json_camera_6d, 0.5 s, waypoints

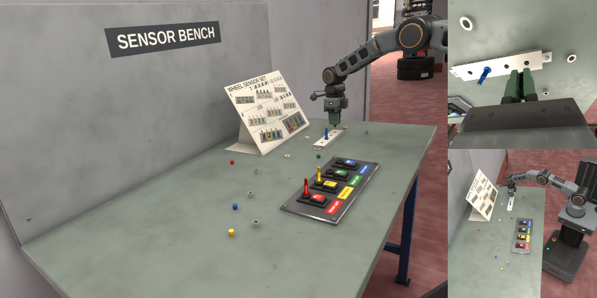R 458 -116 1222, 13 93 34, 64 -34 68, 8. Base. Camera 435, -13 -93 -34
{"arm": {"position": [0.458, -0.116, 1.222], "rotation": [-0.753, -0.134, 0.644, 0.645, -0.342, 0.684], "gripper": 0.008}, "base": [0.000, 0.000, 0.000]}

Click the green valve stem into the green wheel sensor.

{"arm": {"position": [0.382, -0.062, 1.040], "rotation": [-0.754, -0.130, 0.644, 0.644, -0.341, 0.685], "gripper": 0.000}, "base": [0.000, 0.000, 0.000]}
